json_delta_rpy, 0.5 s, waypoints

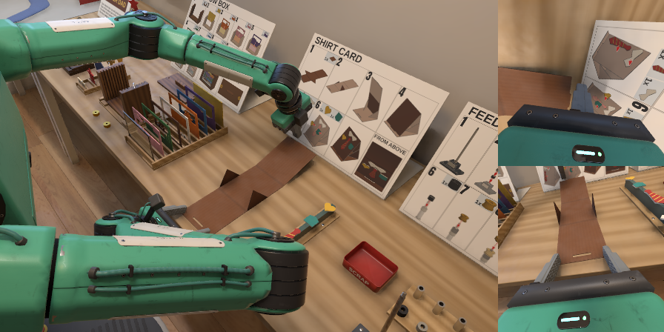R 410 17 16, 85 23 -47, 27 -96 0, 85. L 786 161 56, 34 10 -93, 90 26 36, 0. Base. Camera 266 -572 751, 33 65 -68, 90 -44 1

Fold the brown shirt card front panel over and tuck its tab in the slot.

{"right": {"position": {"x": 0.4, "y": -1.3, "z": -12.3}, "rotation": {"roll": -0.7, "pitch": 2.0, "yaw": 0.0}}, "left": {"position": {"x": 6.9, "y": 1.4, "z": -33.3}, "rotation": {"roll": -0.4, "pitch": 1.1, "yaw": 0.0}}, "base": {"forward": 0.1, "left": 0.0, "turn_left": 0.0}}
